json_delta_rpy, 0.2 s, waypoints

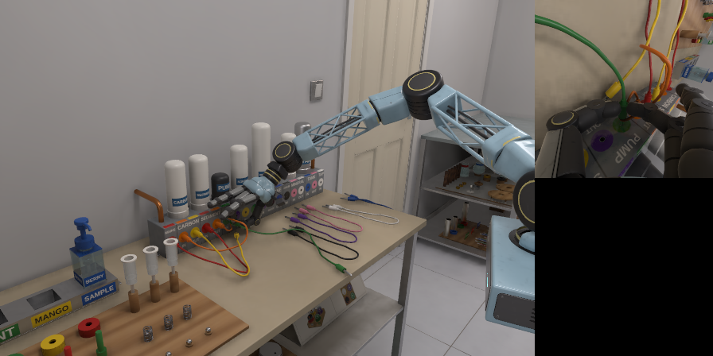R 879 -20 851, 36 63 -69, 18 67 72, 6, tips 0 -17 159, 30 94 176, 0 13 161, -30 107 171. Base. Camera 244 987 1415, 43 -84 -33, -89 -46 0

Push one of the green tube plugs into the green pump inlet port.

{"arm": {"position": {"x": 9.6, "y": -3.1, "z": 0.8}, "rotation": {"roll": 0.0, "pitch": -0.1, "yaw": -0.3}, "grip": 0.00, "thumb": {"thumb_x": 0.0, "thumb_y": 24.7, "thumb_z": -18.1}, "index": {"index_x": 0.0, "index_y": 0.0, "index_z": -0.1}, "middle": {"middle_x": 0.0, "middle_y": -37.9, "middle_z": -31.1}, "ring": {"ring_x": 0.0, "ring_y": 0.2, "ring_z": -0.1}}}
